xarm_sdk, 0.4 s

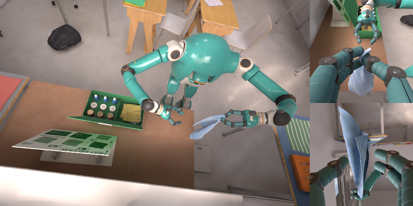R 462 -127 229, 3 94 -35, -100 4 1, 42, tips 0 -30 145, 12 29 146, -12 29 146. L 491 56 393, -3 -84 -54, -100 3 0, 0, tips 0 7 146, 12 -4 147, -12 -4 148. Base. Camera 798 -401 1028, -45 12 -89, -11 98 18
right.set_servo_cartesian([461.5, -126.8, 228.8, 179.1, 69.5, -93.0])
right.set_gripper_position(283)
right.move_thumb(0.0, -30.1, 145.3)
right.move_index(11.5, 29.2, 146.3)
right.move_middle(-11.5, 28.8, 146.4)
left.set_servo_cartesian([491.4, 56.1, 393.2, 179.7, -57.3, -91.5])
left.set_gripper_position(0)
left.move_thumb(0.0, 6.5, 146.3)
left.move_index(11.5, -3.9, 147.3)
left.move_middle(-11.5, -4.1, 147.8)
base.move(0.0, 0.0, 0.0)

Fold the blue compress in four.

right.set_servo_cartesian([459.2, -109.3, 226.0, 179.0, 69.5, -94.7])
right.set_gripper_position(282)
right.move_thumb(0.0, -30.2, 145.3)
right.move_index(11.5, 29.3, 146.2)
right.move_middle(-11.5, 28.9, 146.4)
left.set_servo_cartesian([496.1, 57.1, 395.8, 179.5, -63.5, -91.4])
left.move_thumb(0.0, -3.7, 141.7)
left.move_index(11.5, 3.6, 144.1)
left.move_middle(-11.5, 4.5, 144.0)
base.move(0.0, -0.1, 0.0)
